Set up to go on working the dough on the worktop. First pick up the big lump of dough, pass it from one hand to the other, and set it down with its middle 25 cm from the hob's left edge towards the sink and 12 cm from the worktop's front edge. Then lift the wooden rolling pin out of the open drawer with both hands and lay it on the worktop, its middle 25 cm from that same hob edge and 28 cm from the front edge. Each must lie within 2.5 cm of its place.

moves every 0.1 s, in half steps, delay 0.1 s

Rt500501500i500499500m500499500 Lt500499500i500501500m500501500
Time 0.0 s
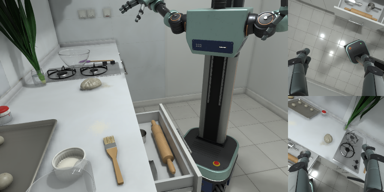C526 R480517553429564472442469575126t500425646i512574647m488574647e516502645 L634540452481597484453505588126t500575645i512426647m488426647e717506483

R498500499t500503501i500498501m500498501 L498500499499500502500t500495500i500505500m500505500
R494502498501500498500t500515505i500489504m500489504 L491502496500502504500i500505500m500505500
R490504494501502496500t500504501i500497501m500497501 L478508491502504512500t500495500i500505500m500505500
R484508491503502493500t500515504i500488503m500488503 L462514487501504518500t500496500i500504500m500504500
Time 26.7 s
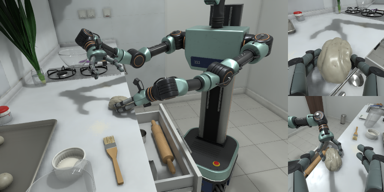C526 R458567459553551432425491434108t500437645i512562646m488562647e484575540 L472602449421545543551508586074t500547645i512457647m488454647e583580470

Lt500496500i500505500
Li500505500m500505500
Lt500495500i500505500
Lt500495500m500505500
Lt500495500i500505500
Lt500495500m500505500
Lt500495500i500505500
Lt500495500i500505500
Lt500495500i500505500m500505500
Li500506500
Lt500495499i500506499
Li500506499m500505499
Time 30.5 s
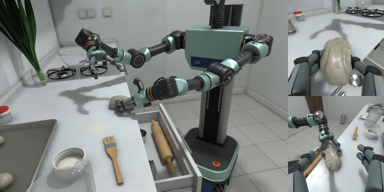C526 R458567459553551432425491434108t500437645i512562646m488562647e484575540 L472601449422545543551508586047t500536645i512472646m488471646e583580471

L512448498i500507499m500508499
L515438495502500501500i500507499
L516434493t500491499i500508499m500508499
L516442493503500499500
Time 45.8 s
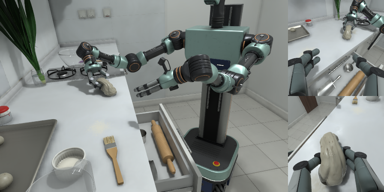C526 R440596492543565437417500444020t500472645i512507646m488510646e478590567 L497578435422545544551505586084t500551645i512450647m488451647e593587462

R504506501
R504508501
R504508501 L504498501
R504508501t500508499
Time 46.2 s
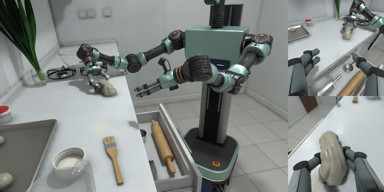C526 R440598492543564437417500444020t500472645i512507646m488510646e478591567 L497578435422545544551505586084t500551645i512450647m488451647e593587462

R504506501
R504494501
Rt500508498i500493498m500494498
R503496499
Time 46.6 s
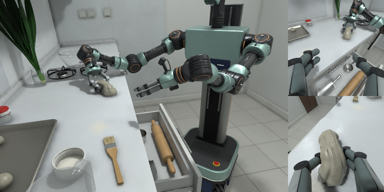C526 R440599493543564437417500444019t500472645i512507646m488510646e478591568 L497578435422545544551505586084t500551645i512450647m488451647e593587462

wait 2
Ri500493497
R504498500
Rt500499500i500506501m500506501
Rt500483502i500529503m500528503
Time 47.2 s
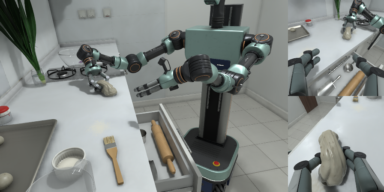C526 R440599492543564437417500444018t500473645i512507647m488510646e478591567 L497578435422545544551505586084t500551645i512450647m488451647e593587462

Rt500473501i500545500m500535502
Rt500475500m500536499
Ri500525497m500524497
Rm500513498
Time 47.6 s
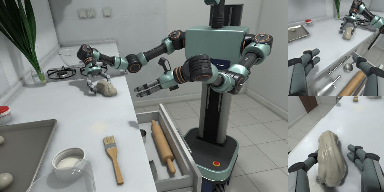C526 R440599492543564437417500444076t500450647i512544649m488542649e478591567 L497578435422544544551505586084t500551645i512450647m488451647e593587462

hold
hold
hold
hold
hold
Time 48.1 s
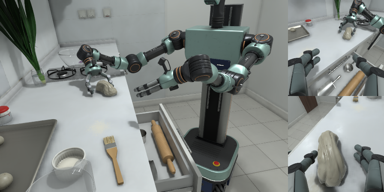C526 R440599492543564437417500444093t500444646i512555647m488554647e478591567 L497578435422544544551505586084t500551645i512450647m488451647e593587462

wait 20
R504496501
R502488505498502499500
R501476507498504499500
R500460511498506499500
R498448514498510499500
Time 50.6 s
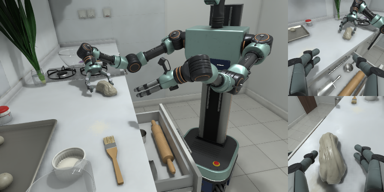C526 R440596493542564435416500446093t500444646i512555647m488554647e478590568 L497578435422545544551505586084t500551645i512450647m488451647e593587462

R500442517498512499500
R502442516498514499500
R504450512496512499500
R504464510496510499500
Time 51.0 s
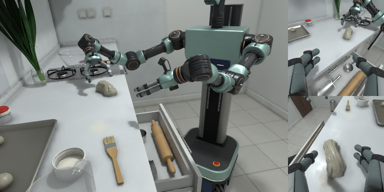C526 R439584496536563431411500454093t500444646i512555647m488554647e476588573 L497578435422544544551505586084t500551645i512450647m488451647e593587462

R504476506498508499500
R505484504
hold
hold
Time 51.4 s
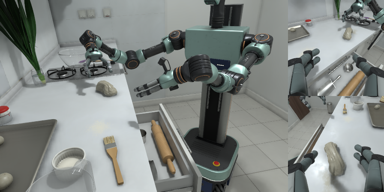C526 R439580497533561429409500458093t500444646i512555647m488554647e476587576 L497578435422544544551505586084t500551645i512450647m488451647e593587462

hold
R504496501501504498500t500510500i500491500m500492500 L504498501500498500500t500491500i500508500m500507500
R506494502503506497500t500513500i500488500m500489500 L504498500503496499500t500487500i500512500m500511500
R509492506506508496500i500488500m500489500 L504498500503494497500i500512500m500511500
R512490507507512492500t500506500i500490500m500489500 L506498500506492496500t500493500i500512500m500511500
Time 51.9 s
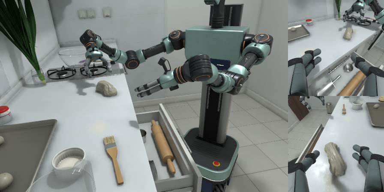C526 R439579498533562428408501460080t500451646i512548647m488549647e476587576 L497578435421545543550504587071t500544645i512456647m488456647e593587462

R515488510511518489500t500503500i500495500m500495500 L506500500509490495500t500493500i500512500m500512500
R518486514515524484500t500504500i500496500m500495500 L507500499509486493500t500499500i500501500m500501500
R523484513516528483500t500496500m500498500 L510500497510484491500t500494499i500503499m500503499
R525486512514528482500t500502500i500494500m500494500 L510500497513484490500t500495500i500503499m500504499
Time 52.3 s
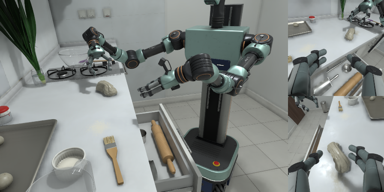C526 R442577500528565430405512473065t500458646i512540647m488540647e476587579 L498578434420546539542497591051t500536645i512469647m488468647e593589463

R525488512514528482500i500499500m500499500 L510500497513482490500i500505500
R525488512514528482500t500507499i500498499m500497499 L510502497513482490500t500496500m500504500
R527490513513528479500t500503500i500502500m500502500 L510502497513482490500
R528492511513528479500t500501500 L509500495513484490500t500498500
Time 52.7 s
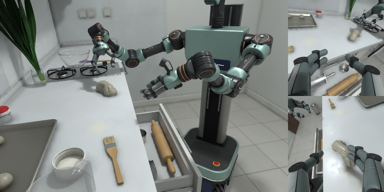C526 R446575502522569431404527496059t500460646i512537646m488536647e476587585 L500579433419549533529485594043t500531645i512472646m488471646e593592464

R528494511513528479500m500502500 L509500495513484490500t500498500i500502500m500502500
R528496511513528479500 L510500496513482490500t500501500i500501500m500499500
R528496511513528479500 L510500496513482488500t500500501i500499500m500500501
R528498511513526479500 L510502496513484488500i500499500m500499500
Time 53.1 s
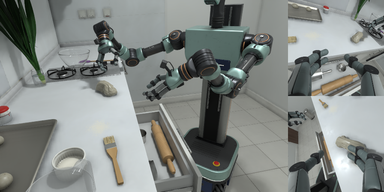C526 R452574505518573434412543523059t500461646i512538647m488538647e476586590 L501580432419553526513473595040t500529645i512473647m488472646e593593466

R527500509511526478500 L509502495513484490500
R527502509511528478500 L509502495513484490500
R527504509511528478500 L509500495513484488500
R527504507511528478500 L509500493513482488500
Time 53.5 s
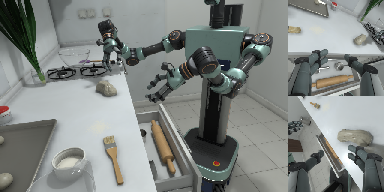C526 R457575506517575436425552541059t500461646i512538647m488538646e476586593 L502581431421557523501464593040t500529646i512472647m488472646e592593466

R526506506511526478500 L509502493511482489500
R526508506511526478500 L509502495513484490500
R526510504512526477500 L509502495513484488500
R526510504512528477500 L509500493513484488500
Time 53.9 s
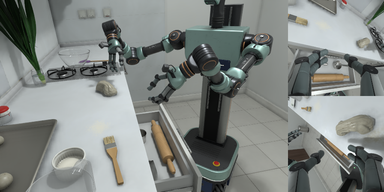C526 R462577508517578439445558559059t500461646i512538647m488538646e476586596 L504581429423561518486456589040t500529646i512472647m488472646e592593466

R526512504511526478500 L509500493513484490500
R527512502509526478500 L509502493513484490500
R527514502509526478500 L509502493513484488500
R527514502511526478500 L509500493513484488500
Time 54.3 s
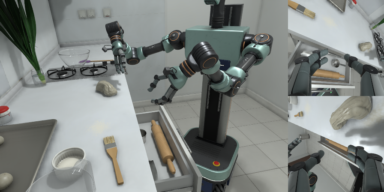C526 R468580508519579442469561573059t500461646i512538647m488538646e477587597 L505582427427566515471449581040t500529646i512472647m488472646e592591465

R528514500512526477500 L509500493513484490500
R529516499510528476500 L509502493513484490500
R526516500509528478500 L509502493513482488500
R525514502511526478500 L511500494512482487500
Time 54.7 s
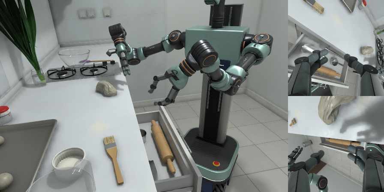C526 R473584508521580444496558582059t500461646i512538647m488538646e478588599 L507583426431571514457444571040t500529646i512472647m488472646e591589465

R526512500511528478500 L511500494513484488500
R527514498509528478500 L510502491513484488500
R525514497509526478500 L510502491513484490500
R525510497511526478500 L511502494513484490500
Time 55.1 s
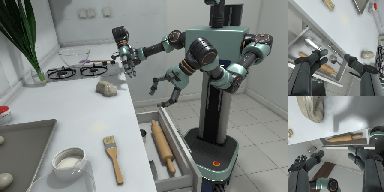C526 R478587508523581446523550584059t500461646i512538647m488538646e479589600 L509584424436576512443442559040t500529646i512472647m488471646e591586463

R525510497510528480500 L512502492512484487500
R525510497510530480500 L510502491512484487500
R524510499510528480500 L512502492513484490500
R524508499508528480500 L512502492513484490500
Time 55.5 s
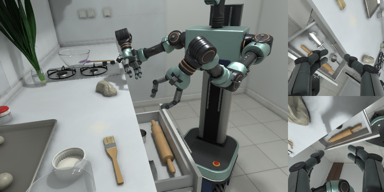C526 R483590507524581447548538579059t500461646i512538647m488538646e480592599 L510585422441580512432443546040t500529646i512472647m488471646e591583462

R525508497508530480500 L512500492513484488500
R524508499510530480500 L511502494513484488500
R524508499510528480500 L512502492513484488500
R522508498510530480500 L510502491513482488500
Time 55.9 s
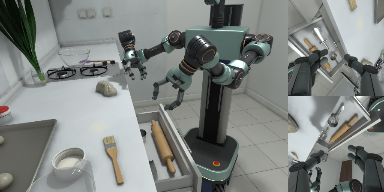C526 R488592506525581447569524569059t500461646i512538647m488538646e480594599 L512586420447584514422445531040t500529646i512472647m488471646e591579460

R522506498510530480500 L510502491512482487500
R524506499509530482500 L513502490511484489500
R523506501511530483500 L513500490513484490500
R523506501511530483500 L513502490513484488500
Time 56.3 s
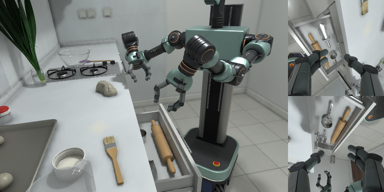C526 R493595505524582448587506549059t500461646i512538647m488538646e482598597 L515587418453587516414451513040t500529646i512472647m488471646e591573458

R522504498509530484500 L510502491513486490500
R522504500509530484500 L510500491512486492500
R521502502509528484500 L511500494510488491500
R517502500507526488500 L510500496509488493500
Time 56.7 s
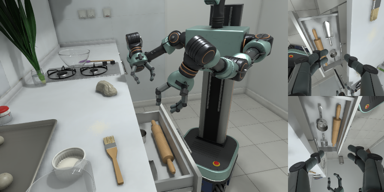C526 R497596505523582448595493531059t500461646i512538647m488538646e483601595 L516588416458589519410457500040t500529646i512472647m488472646e592568457

R514500502504520491500 L509500495509490495500
R512500503503514493500 L509500495506492496500
R507500503502510494500 L507498499503494497500
L506498500503498497500
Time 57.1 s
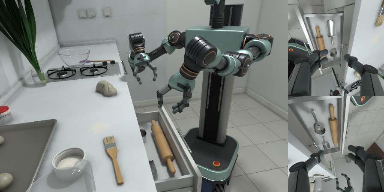C526 R500597505522582448598484515059t500461646i512538647m488538646e484602594 L518588414461589522408462491040t500529646i512472647m488472646e592564455

R504498501503502499500 L504498500503498499500
R504498501503504499500
hold
R504498501
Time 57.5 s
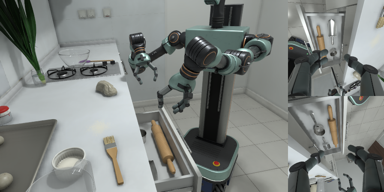C526 R500597505521583448598482511059t500461646i512538647m488538646e484603593 L518588414462590523408463488040t500529646i512472647m488472646e593562455

hold
hold
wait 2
R502500501 L506502502
R502506501e501512498 L506508502e500502500
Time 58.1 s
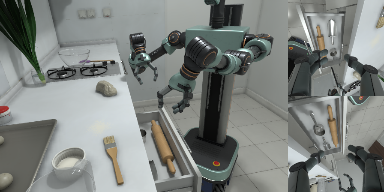C526 R500597505521583448598482511059t500461646i512538647m488538646e484603593 L518588414462590522408463488040t500529646i512472647m488472646e593562455

R502518501e501522498 L504518501e500510500
R502528501e501532498 L504526501e500522500
R504538501e501538503 L504538501e500534500
R504542501e502540505 L504544501e500538500
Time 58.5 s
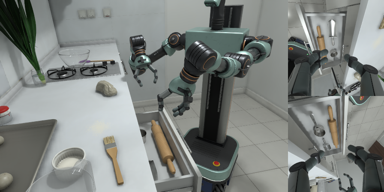C526 R500602505521583448598482511059t500461646i512538647m488538646e485609593 L518594414462590523408463488040t500529646i512472647m488472646e593568455

R501538503e501538503 L504538501500500500500e500536500
R501534503e501540498 L503534503e500532500
R502536501e500542496 L503534503e500532500
R502534501e500542494 L504532501e500532500
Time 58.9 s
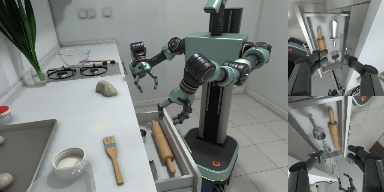C526 R500611505521583448598482511059t500461646i512538647m488538646e485617594 L518603414462590523408464488040t500529646i512472647m488472646e593577455

R502534501e500542496 L504534501e500534500
R504534501e500540496 L504536501e500534500
R504534501e501540496 L504534501e500532500
R502534501e501540496 L504534501e500532500
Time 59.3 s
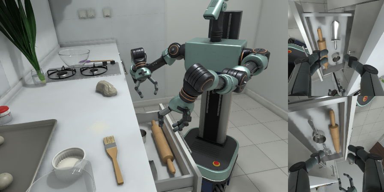C526 R500618505521583448598482511059t500461646i512538647m488538646e485623594 L518610414462590523408464488040t500529646i512472647m488472646e593583455

R502530501e500538496 L504532501e500530500
R502532501e500538496 L504532501e500530500
R502534501e501538498 L504532501e500532500
R501532503e500538496 L504532501e500530500
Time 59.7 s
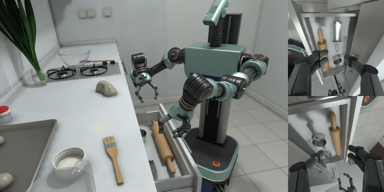C526 R500626505521583448598482511059t500461646i512538647m488538646e485631594 L518618414462590523408464488040t500529646i512472647m488472646e593591455

R501534503e500540496 L504534501e500532500
R502534501e500542496 L504534501e500534500
R502532501e500540494 L504532501e500532500
R502532501e501540496 L504534501e500532500
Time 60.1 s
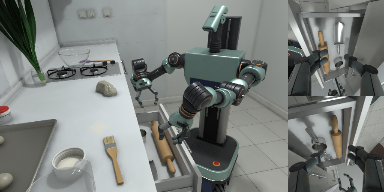C526 R500634505521583448598482511059t500461646i512538647m488538646e485639594 L518626414462590523408464488040t500529646i512472647m488472646e593599455

R504536501e501540498 L504536501e500534500
R504536501e501540498 L504536501e500534500
R502532501e500538496 L504532501e500530500
R502530501e500538496 L504532501e500530500
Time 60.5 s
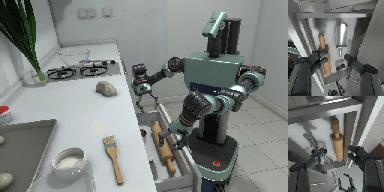C526 R500642505521583448598482511059t500461646i512538647m488538646e485647594 L518634414462590523408464488040t500529646i512472647m488472646e593607455

R502532501e500538496 L504532501e500530500
R502532501e500540496 L504532501e500530500
R502528501e499538493 L501528503e500526500
R502520501e496534488 L501518503e500518500
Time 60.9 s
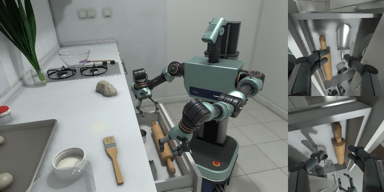C526 R500649505521583448598482511059t500461646i512538647m488538646e485654594 L518641414462590523408464488040t500529646i512472647m488472646e593614455

Re498524488 L504506501
L504500501
hold
hold
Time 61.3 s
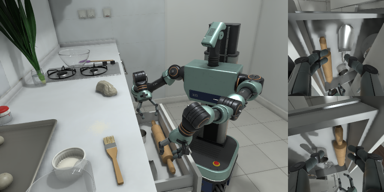C526 R500652505521583448598482511059t500461646i512538647m488538646e484659592 L518644414462590523408464488040t500529646i512472647m488472646e593617455

R501500503
L504500501
R504506501498498499500
R504516501499496497500
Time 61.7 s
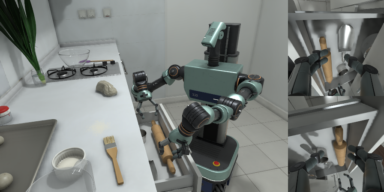C526 R500652505521583448598482511059t500461646i512538647m488538646e484658593 L518644414462590523408464488040t500529646i512472647m488472646e593617455

R506528502500494496500
R508540501500494494500
R508544501500494494500
R506540502500494496500
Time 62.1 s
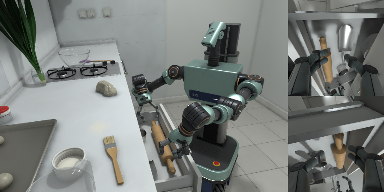C526 R501658505526582449597479515059t500461646i512538647m488538646e486659598 L518644414462590523408464488040t500529646i512472647m488472646e593617455

R504532501
R502526501
R504520501
R502512501500500500500
